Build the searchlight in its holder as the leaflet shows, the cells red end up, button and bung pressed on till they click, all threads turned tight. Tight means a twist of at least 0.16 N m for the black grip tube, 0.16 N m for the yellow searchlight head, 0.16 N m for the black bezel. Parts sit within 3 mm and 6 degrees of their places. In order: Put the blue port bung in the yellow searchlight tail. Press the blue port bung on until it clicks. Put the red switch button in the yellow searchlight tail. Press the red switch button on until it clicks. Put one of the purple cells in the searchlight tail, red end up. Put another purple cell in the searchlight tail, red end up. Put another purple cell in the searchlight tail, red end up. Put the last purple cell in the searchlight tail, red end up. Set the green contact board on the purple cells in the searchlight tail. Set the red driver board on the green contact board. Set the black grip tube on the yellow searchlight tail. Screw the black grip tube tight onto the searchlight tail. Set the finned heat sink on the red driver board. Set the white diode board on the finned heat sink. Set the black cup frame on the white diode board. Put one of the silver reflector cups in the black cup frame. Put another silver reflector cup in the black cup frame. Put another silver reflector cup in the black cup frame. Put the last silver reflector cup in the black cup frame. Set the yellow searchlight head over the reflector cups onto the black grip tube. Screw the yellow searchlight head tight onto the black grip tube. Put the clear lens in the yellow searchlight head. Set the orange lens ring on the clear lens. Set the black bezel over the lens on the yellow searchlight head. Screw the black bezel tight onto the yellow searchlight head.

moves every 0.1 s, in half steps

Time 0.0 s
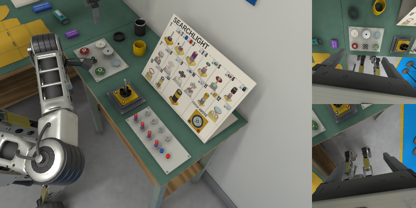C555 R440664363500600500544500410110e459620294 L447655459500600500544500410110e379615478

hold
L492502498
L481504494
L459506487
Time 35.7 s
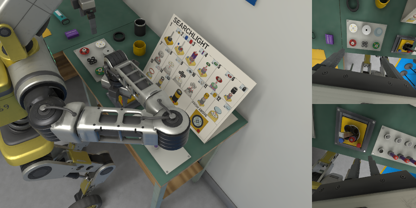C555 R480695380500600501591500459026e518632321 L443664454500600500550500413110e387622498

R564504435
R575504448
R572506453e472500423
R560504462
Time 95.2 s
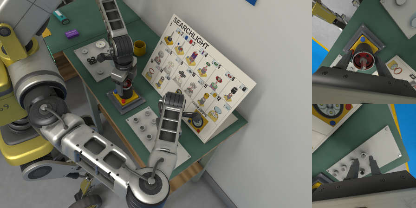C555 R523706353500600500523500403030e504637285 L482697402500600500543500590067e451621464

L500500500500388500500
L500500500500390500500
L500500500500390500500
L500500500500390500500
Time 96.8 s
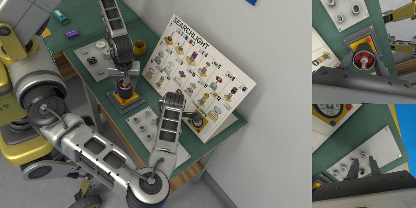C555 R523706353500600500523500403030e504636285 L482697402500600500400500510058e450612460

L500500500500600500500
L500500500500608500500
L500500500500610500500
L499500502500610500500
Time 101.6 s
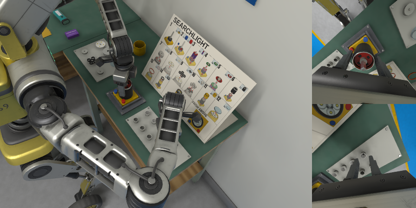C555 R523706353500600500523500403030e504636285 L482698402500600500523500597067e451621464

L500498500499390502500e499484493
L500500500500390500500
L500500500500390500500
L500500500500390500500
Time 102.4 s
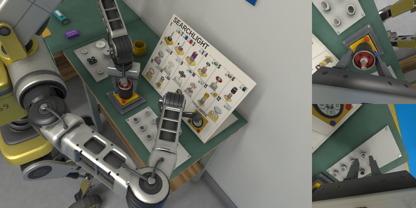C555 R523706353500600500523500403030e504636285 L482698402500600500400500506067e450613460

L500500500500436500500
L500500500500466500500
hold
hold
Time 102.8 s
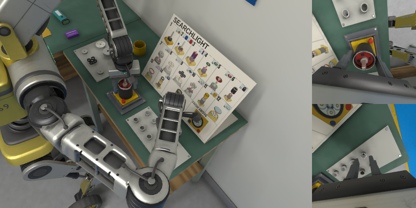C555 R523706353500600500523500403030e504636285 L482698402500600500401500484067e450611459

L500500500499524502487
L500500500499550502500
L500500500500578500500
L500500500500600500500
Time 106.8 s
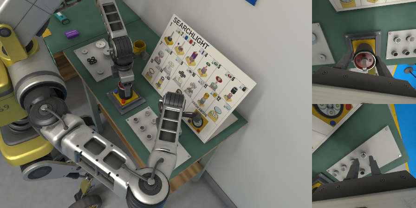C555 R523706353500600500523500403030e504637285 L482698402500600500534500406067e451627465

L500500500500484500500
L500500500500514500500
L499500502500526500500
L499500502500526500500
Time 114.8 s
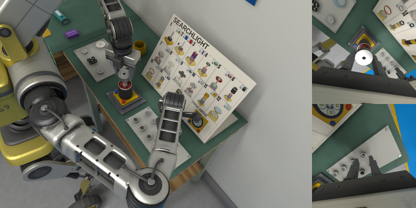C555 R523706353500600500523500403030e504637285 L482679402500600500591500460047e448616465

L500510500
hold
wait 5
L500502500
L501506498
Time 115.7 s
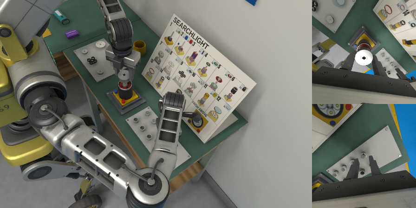C555 R523706353500600500523500403030e504637285 L482680402500600500591500460047e448616465

L501510498
L501510498
L500510500
L500508500
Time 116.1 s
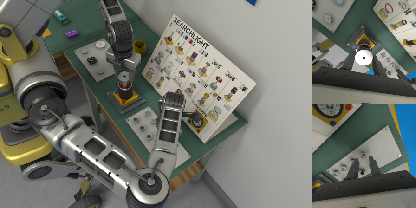C555 R523706353500600500523500403030e504637285 L482682402500600500591500460047e449618465

L500506500
hold
hold
hold
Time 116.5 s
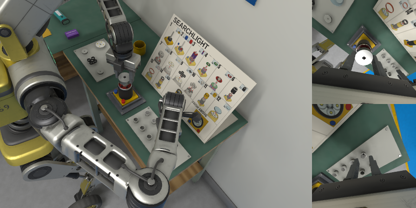C555 R523706353500600500523500403030e504637285 L482683402500600500591500460047e449618465

L500512500
L500524500
L500526500
L500518500
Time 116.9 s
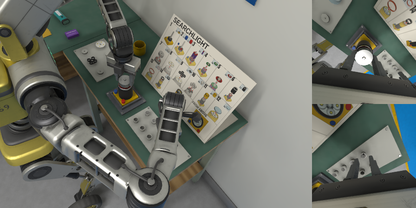C555 R523706353500600500523500403030e504637285 L482688402500600500591500460047e450620465

L500510500
L500506500500502500510
hold
hold
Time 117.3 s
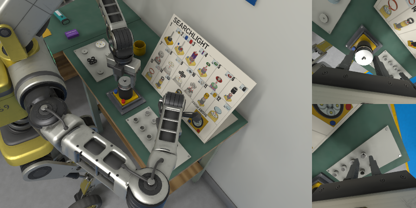C555 R523706353500600500523500403030e504637285 L482689402500600500591500459057e450621465

hold
L500496500
L500486500
L502476505
L509472528500502500500
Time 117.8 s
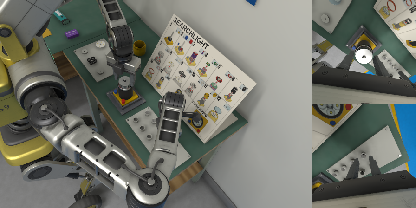C555 R523706353500600500523500403030e504637285 L482687402500600500591500459057e449620465

L519476552500508500503
L524498575500512500500
L521520590500516500500
L498530595500518500500
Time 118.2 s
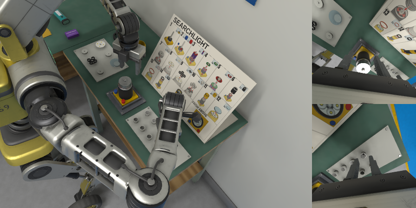C555 R523706353500600500523500403030e504637285 L486685415500600500588500453060e443621474

L472530592500516500500e437512563
L451530585500516500500
L443528583500518500500
L439528581500518500500
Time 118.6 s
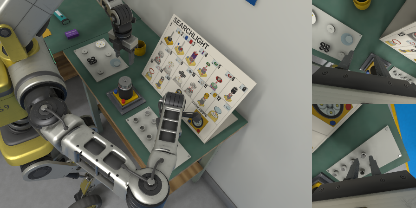C555 R523706353500600501523500403030e504637285 L477692437500600499580499440060e427625488

L438526582502516501500
L438526582502516501500
L439528581502516501500e406514533
L439528581500516500500e404516524
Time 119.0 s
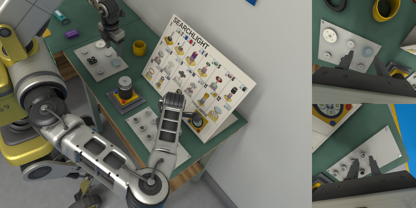C555 R523706353500600500523500403030e504637285 L464698455500600500572500430060e407629497

L440526579500518500500e403516517
L441526577502516501500
L447522571502514501500
L456518558499512502500
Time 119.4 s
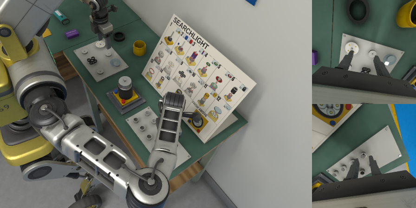C555 R523706353500600500523500403030e504637285 L451703471501600500563499422060e386633500

L466516545500510500500
L480516528502506501500
L491514511
L498508503
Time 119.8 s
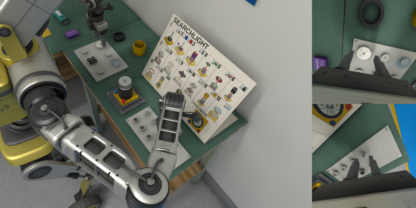C555 R523706353500600500523500403030e504637285 L446707478500600500559500419060e379635499

hold
hold
hold
hold
L500510500
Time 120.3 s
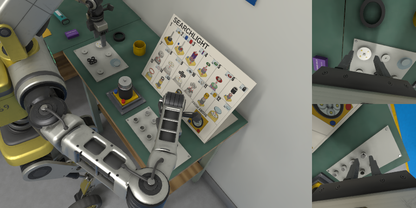C555 R523706353500600500523500403030e504637285 L446707478500600500559500419060e379635499

L499520497
L499520497
L500514500
L500510500
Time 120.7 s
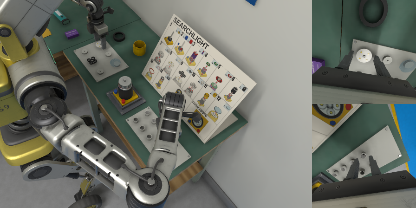C555 R523706353500600500523500403030e504637285 L446711478500600500559500419060e380636499

hold
hold
L500500500500502500482
hold
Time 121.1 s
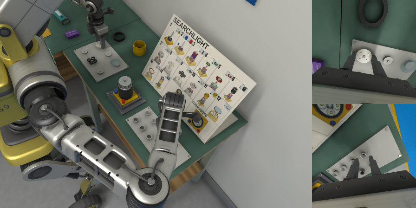C555 R523706353500600500523500403030e504637285 L446712478500600500558500419045e380636499

hold
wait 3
L500486500
L503470495
L515460469
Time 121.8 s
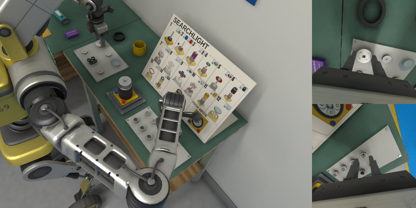C555 R523706353500600500523500403030e504637285 L446708477500600500558500419045e380636499

L530456439e545478505
L540458417e571472503
L544462408e589472497
L544464405e595472489
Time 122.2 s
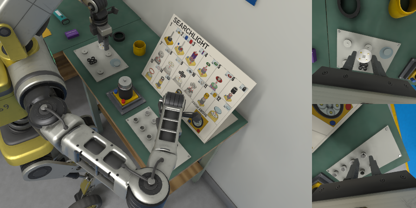C555 R523706353500600500523500403030e504637285 L454699461500600500558500419045e395630499

L545464403
L546464404
L546464404
L545464403
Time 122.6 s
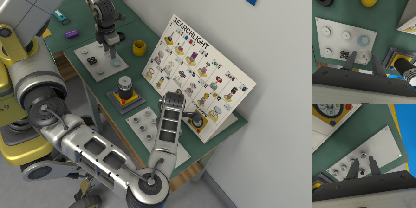C555 R523706353500600500523500403030e504637285 L464691440500600501558501419045e417625493

L544464405e589470447
L545464406e584470439
L545464406e578474434
L544464408
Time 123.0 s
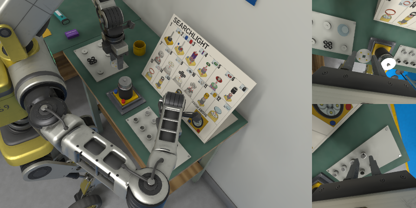C555 R523706353500600500523500403030e504637285 L474683419500600501559501419045e436619479

L540468415
L533484429
L525502447
L514514471
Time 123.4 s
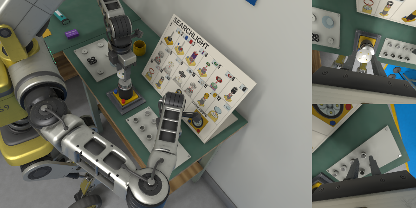C555 R523706353500600500523500403030e504637285 L480679404500600500558501419045e447617466

L505518491
L502512501
L500504500
hold
hold
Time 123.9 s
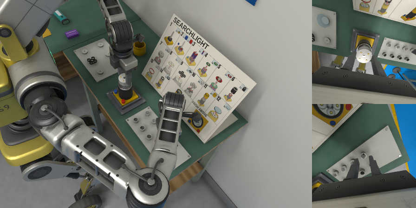C555 R523706353500600500523500403030e504637285 L482682402500600500558500419045e449618465

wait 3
L500502500
L500506500
L500508500
L500510500
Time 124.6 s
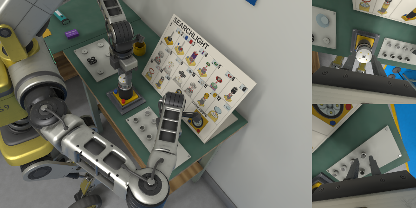C555 R523706353500600500523500403030e504637285 L482683402500600500558500419045e449619465

L500510500
L500510500
L500508500
L500508500
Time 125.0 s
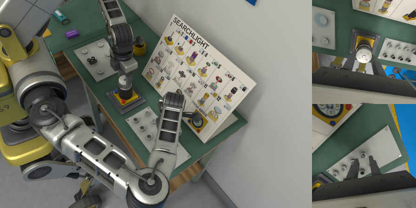C555 R523706353500600500523500403030e504637285 L482685402500600500558500419045e449620465

L500506500
hold
hold
L500500500500502500510
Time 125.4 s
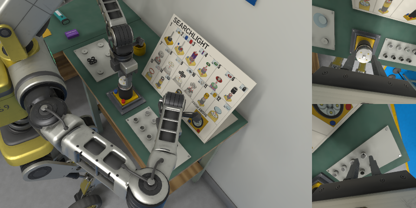C555 R523706353500600500523500403030e504637285 L482686402500600500558500419045e449620465

hold
L500498500
L500486500
L498472503
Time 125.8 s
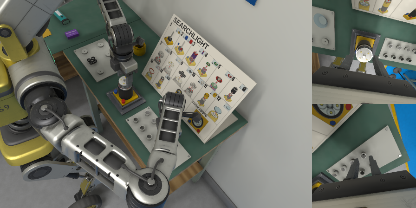C555 R523706353500600500523500403030e504637285 L482685402500600500558500418055e449620465

L484462521
L467462539500500500497
L450490557e450488557
L441526568e442508566
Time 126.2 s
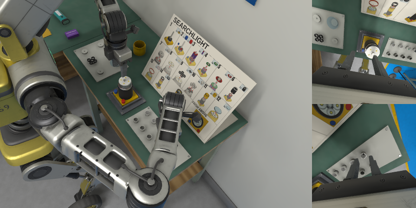C555 R523706353500600501523500403030e504637285 L475679410500600500558500418052e442616473

L439544573500498500500e435518567
L437548572
L438546571
L438546571
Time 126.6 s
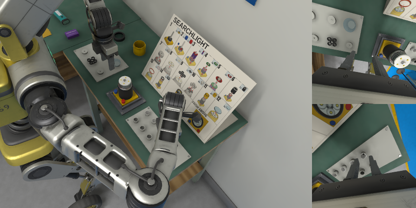C555 R523706353500600500523500403030e504637285 L461689426501600500558499419052e426622488

L437546572
L438546571
L441544568
L447540562e407522524
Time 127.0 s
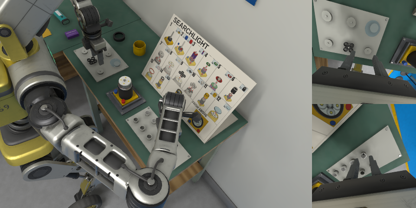C555 R523706353500600501523500403030e504637285 L448699441501600500558499419052e405629498

L456534551
L466526541
L479522525
L491516511
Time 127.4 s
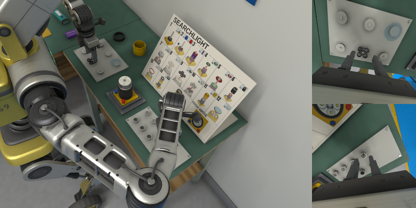C555 R523706353500600500523500403030e504637285 L440705450500600500558499419052e391633500

L498508503
hold
hold
hold
hold
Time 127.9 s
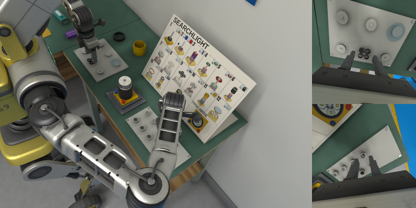C555 R523706353500600500523500403030e504637285 L440706451500600500558500419052e390633500

L499512497500498500500
L499524497
L498524499500498500500
L500516500
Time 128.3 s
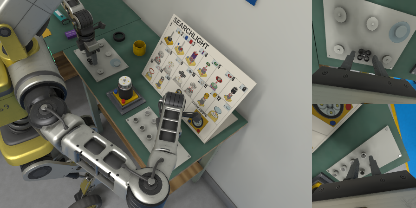C555 R523706353500600500523500403030e504637285 L440710450500600500560500420052e391635500

L500510500
L500504500
hold
L500500500500500500482
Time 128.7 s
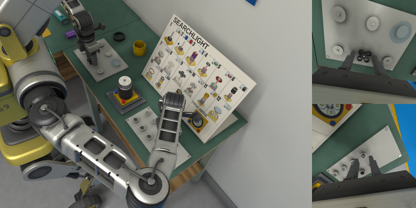C555 R523706353500600500523500403030e504637285 L440711450500600500560500420052e392636500

hold
hold
hold
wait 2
L500486500
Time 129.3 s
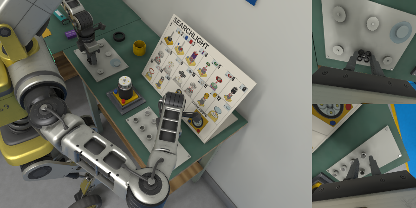C555 R523706353500600500523500403030e504637285 L440711450500600500560500420036e392636500

L504472497
L519460478
L537454459
L551452441e599464479
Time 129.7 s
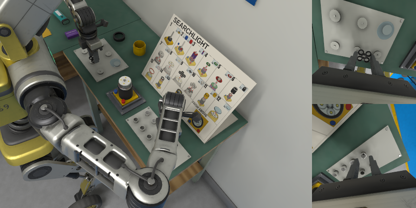C555 R523706353500600500523500403030e504637285 L445702444500600500560500420036e398632499

L559454432e612462468
L563456428e609468460
L563458428e599470454
L563458428
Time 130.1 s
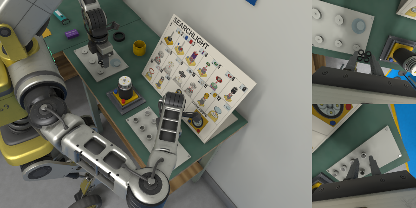C555 R523706353500600500523500403030e504637285 L457693430500600500560500420036e422624491

L563456428
L563456428500502500500
L562458429
L559460432
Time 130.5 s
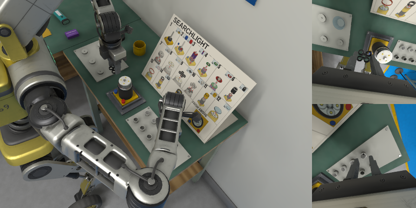C555 R523706353500600500523500403030e504637285 L471684414500600501559501419036e439619477

L555464439
L543482451e537488450
L532500463e526494462
L519512478
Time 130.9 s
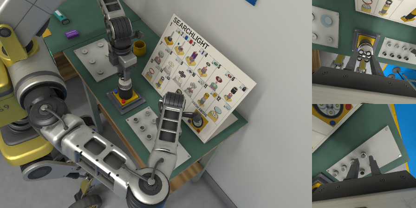C555 R523706353500600500523500403030e504637285 L481680402500600500559501419036e448617466

L508516493
L502512501
hold
hold
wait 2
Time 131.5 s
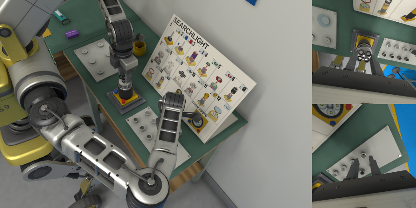C555 R523706353500600500523500403030e504637285 L482682402500600500559500419036e449618465

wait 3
L500504500
L498508499
L498510499
L501510498
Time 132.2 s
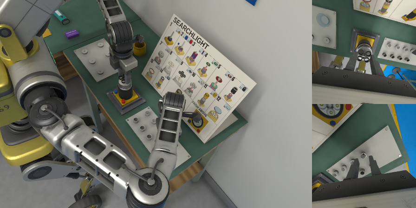C555 R523706353500600500523500403030e504637285 L481683402500600500559500419036e449619465

L501510498
L500510500
L499508502
hold
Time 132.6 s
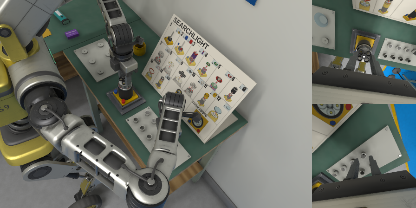C555 R523706353500600500523500403030e504637285 L482685402500600500559500419036e449620465

L500502500
hold
hold
hold
R502512501499500502500 L500500500500502500510
